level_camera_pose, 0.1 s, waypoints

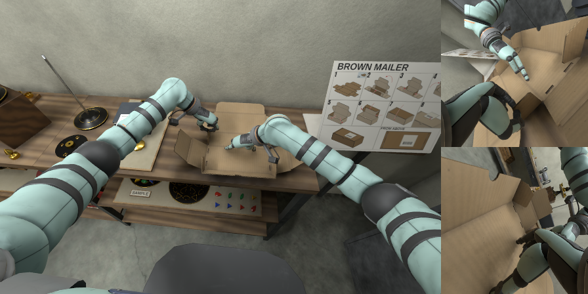R 68 568 411, 3 94 34, -100 0 9, 63, tips 13 -12 102, 13 90 104, 5 37 63. L -46 541 475, 0 99 10, -100 0 9, 0, tips 15 -32 90, 16 -43 92, 5 -37 55. Base. Head 6 50. Camera 579, -1 80 59, 100 1 0
R517642353503594534400500509063t500500500i500500500m500500500 L489635369500599510400500509000t500500500i500500500m500500500 B500500500 E500500

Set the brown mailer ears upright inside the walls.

R517645353503594534400500509047t504506502i504494503m500500499 L488633365501599516400500509000t502488493i504513490m500500499 B500499500 E498500
